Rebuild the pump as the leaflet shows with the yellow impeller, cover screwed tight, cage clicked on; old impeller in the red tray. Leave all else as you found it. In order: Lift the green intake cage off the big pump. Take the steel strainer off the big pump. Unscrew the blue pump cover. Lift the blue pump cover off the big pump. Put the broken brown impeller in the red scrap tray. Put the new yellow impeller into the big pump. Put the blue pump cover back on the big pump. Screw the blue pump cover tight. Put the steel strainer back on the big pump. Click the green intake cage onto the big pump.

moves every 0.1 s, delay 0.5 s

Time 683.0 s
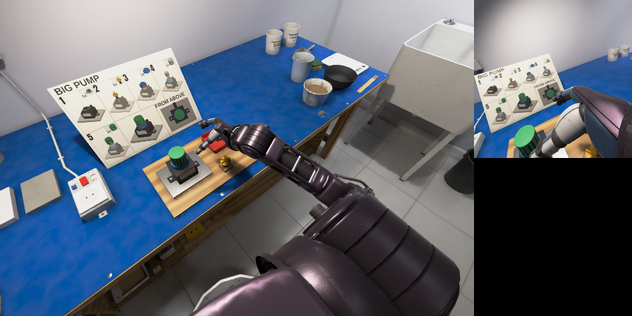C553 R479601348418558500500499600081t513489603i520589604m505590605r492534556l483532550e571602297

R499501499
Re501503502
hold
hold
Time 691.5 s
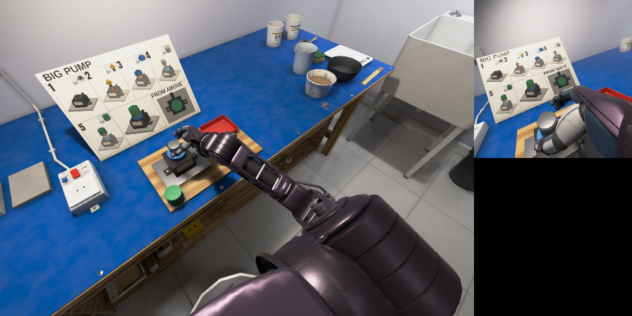C553 R459610347418558498498500600061t513503605i520576606m506576606r492534556l482533550e551612296

Rt500505500i500496500m500494500
Rt500511500i500490500m500488500
Rt500511500i500490500m500488500
Rt500510500i500490500m500488500
Rt500510500i500489500m500494500
Rt500509500i500494500m500494500
Rt500503500i499494500m500496500
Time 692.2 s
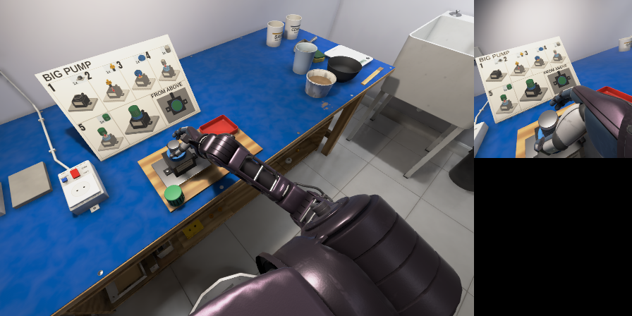C553 R459610347418558499498500600057t513505605i520574606m506573606r492534556l482533550e551612296

Rt500502499i499497499m500496499
Rt501506498i499495499m499495498r500500498l500500498
Rt501512497i499495498m499494497
R499498499r500500497
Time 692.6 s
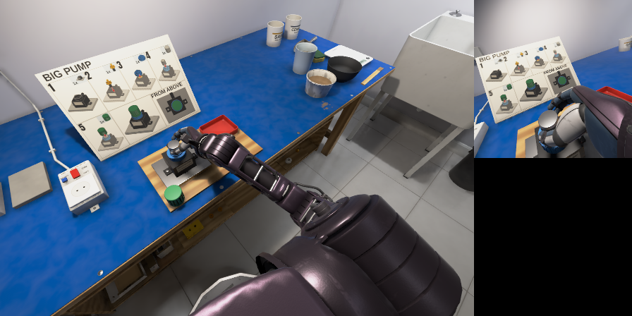C553 R459610347418558499498500600031t513517605i521560606m506561606r492534556l482533550e551612296

R500488498t501514497i500494498m500493498l501500498
R503479495t500513498r500500498
R515482485500501500500r500500498l501500498
R528492473500503499500t501512498i499494499r500500498l500500498e527501485
